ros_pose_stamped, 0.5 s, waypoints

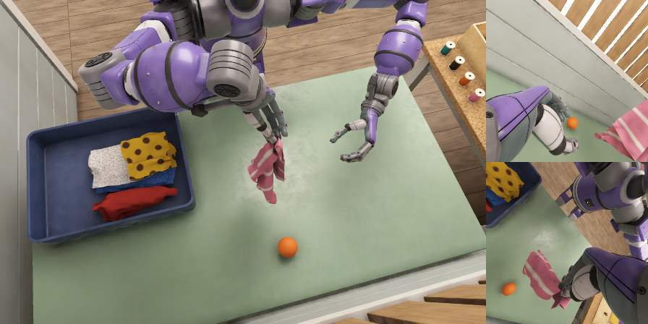R 489 -42 421, 61 33 -72, -79 25 -56, 0, tips 14 42 125, 22 50 126, 4 53 126, -13 47 122. L 469 187 201, 17 -92 -34, -98 -18 0, 40, tips 15 -19 124, 21 -74 125, 4 -74 125, -13 -74 122. Base. Camera 766 -178 1040, -36 10 -93, 24 97 1
right_pose: {position: {x: 0.4893, y: -0.0415, z: 0.4213}, orientation: {x: -0.609, y: 0.700, z: -0.081, w: 0.365}}
right_gripper: {position: 0.0000}
right_thumb: {thumb_x: 0.0136, thumb_y: 0.0420, thumb_z: 0.1246}
right_index: {index_x: 0.0224, index_y: 0.0504, index_z: 0.1257}
right_middle: {middle_x: 0.0038, middle_y: 0.0527, middle_z: 0.1260}
right_ring: {ring_x: -0.0129, ring_y: 0.0466, ring_z: 0.1215}
left_pose: {position: {x: 0.4686, y: 0.1865, z: 0.2005}, orientation: {x: 0.629, y: -0.525, z: 0.440, w: 0.368}}
left_gripper: {position: 0.0402}
left_thumb: {thumb_x: 0.0147, thumb_y: -0.0190, thumb_z: 0.1241}
left_index: {index_x: 0.0207, index_y: -0.0743, index_z: 0.1249}
left_middle: {middle_x: 0.0044, middle_y: -0.0740, middle_z: 0.1251}
left_ring: {ring_x: -0.0129, ring_y: -0.0744, ring_z: 0.1220}
base: {forward: 0.0000, left: 0.0000, turn_left: 0.000}

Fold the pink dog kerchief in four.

right_pose: {position: {x: 0.4843, y: -0.0394, z: 0.4213}, orientation: {x: -0.620, y: 0.688, z: -0.089, w: 0.366}}
right_gripper: {position: 0.0003}
right_thumb: {thumb_x: 0.0182, thumb_y: 0.0695, thumb_z: 0.1118}
right_index: {index_x: 0.0190, index_y: 0.0342, index_z: 0.1187}
right_middle: {middle_x: 0.0049, middle_y: 0.0432, middle_z: 0.1211}
right_ring: {ring_x: -0.0129, ring_y: 0.0474, ring_z: 0.1215}
left_pose: {position: {x: 0.4705, y: 0.1818, z: 0.2029}, orientation: {x: 0.619, y: -0.543, z: 0.433, w: 0.368}}
left_thumb: {thumb_x: 0.0141, thumb_y: -0.0184, thumb_z: 0.1241}
left_index: {index_x: 0.0207, index_y: -0.0744, index_z: 0.1249}
left_middle: {middle_x: 0.0036, middle_y: -0.0748, middle_z: 0.1258}
left_ring: {ring_x: -0.0130, ring_y: -0.0745, ring_z: 0.1220}
